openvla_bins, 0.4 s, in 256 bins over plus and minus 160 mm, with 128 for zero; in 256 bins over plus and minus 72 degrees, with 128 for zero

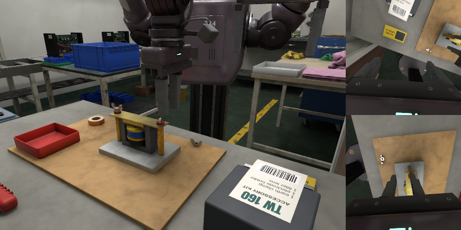R -8 -19 480, 1 93 37, -54 31 -78, 32. L 180 -122 413, 1 93 37, -94 -12 32, 110. Base. Camera 288, -1 -93 -36

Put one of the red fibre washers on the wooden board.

116 146 126 128 128 128 73 128 128 128 128 128 128 255 128 128 128
